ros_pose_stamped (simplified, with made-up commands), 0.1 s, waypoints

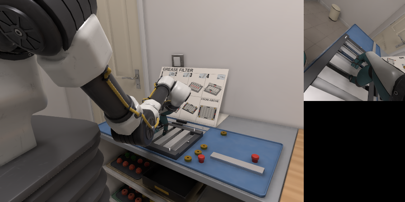R 549 -118 883, 2 0 -100, 31 95 0, 26, tips 15 26 124, 23 67 125, 6 67 125, -10 42 56, -22 42 51. Base. Camera -191 -405 1284, 88 37 -30, 37 -93 -7
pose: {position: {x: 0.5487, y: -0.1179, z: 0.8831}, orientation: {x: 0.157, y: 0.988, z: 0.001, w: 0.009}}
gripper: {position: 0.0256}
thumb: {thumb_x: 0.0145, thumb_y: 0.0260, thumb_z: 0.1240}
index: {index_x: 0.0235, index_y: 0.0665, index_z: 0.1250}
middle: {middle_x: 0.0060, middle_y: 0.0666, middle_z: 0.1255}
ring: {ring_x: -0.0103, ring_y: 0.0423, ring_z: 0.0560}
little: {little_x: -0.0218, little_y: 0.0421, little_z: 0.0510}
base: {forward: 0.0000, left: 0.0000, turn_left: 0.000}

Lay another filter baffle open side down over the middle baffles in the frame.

pose: {position: {x: 0.5486, y: -0.1179, z: 0.8833}, orientation: {x: 0.157, y: 0.987, z: -0.001, w: 0.016}}
gripper: {position: 0.0286}
thumb: {thumb_x: 0.0145, thumb_y: 0.0250, thumb_z: 0.1240}
index: {index_x: 0.0237, index_y: 0.0686, index_z: 0.1252}
middle: {middle_x: 0.0061, middle_y: 0.0687, middle_z: 0.1256}
ring: {ring_x: -0.0103, ring_y: 0.0413, ring_z: 0.0560}
little: {little_x: -0.0209, little_y: 0.0408, little_z: 0.0523}
base: {forward: 0.0001, left: 0.0004, turn_left: 0.000}
